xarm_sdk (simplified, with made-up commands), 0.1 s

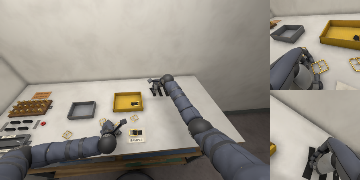R 711 -150 14, -2 11 -99, 100 9 -1, 0, tips 15 34 124, 19 48 124, 7 43 66, -10 40 58, -21 40 53. L 408 116 -4, 30 -30 -90, -70 -71 0, 21, tips 18 -21 106, 17 -70 107, 6 -45 63, -10 -42 57, -22 -42 51. Base. Head 0 46. Camera 128 0 621, 70 0 -72, 0 -100 0
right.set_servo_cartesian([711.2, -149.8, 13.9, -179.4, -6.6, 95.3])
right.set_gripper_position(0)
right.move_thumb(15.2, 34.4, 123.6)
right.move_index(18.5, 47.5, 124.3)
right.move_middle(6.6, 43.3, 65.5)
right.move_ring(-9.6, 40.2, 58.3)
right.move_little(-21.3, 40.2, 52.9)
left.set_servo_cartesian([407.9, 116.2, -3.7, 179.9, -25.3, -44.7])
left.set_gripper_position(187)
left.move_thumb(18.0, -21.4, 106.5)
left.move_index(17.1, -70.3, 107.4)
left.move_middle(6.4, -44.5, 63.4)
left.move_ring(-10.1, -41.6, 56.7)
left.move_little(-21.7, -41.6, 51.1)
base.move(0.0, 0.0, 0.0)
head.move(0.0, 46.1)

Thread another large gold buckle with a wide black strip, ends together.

right.set_servo_cartesian([707.2, -150.8, 6.8, -179.1, -6.5, 95.2])
right.set_gripper_position(4)
right.move_thumb(16.1, 46.8, 119.8)
right.move_index(19.4, 36.8, 119.8)
right.move_middle(6.6, 44.3, 63.5)
right.move_ring(-9.7, 41.0, 56.7)
right.move_little(-21.0, 40.7, 52.3)
left.set_servo_cartesian([410.1, 116.8, -6.7, 179.9, -25.1, -44.7])
left.set_gripper_position(56)
left.move_thumb(17.0, -27.0, 104.4)
left.move_index(18.2, -63.1, 105.3)
left.move_middle(6.4, -45.1, 62.7)
left.move_ring(-10.0, -42.3, 56.0)
left.move_little(-21.2, -41.1, 51.6)
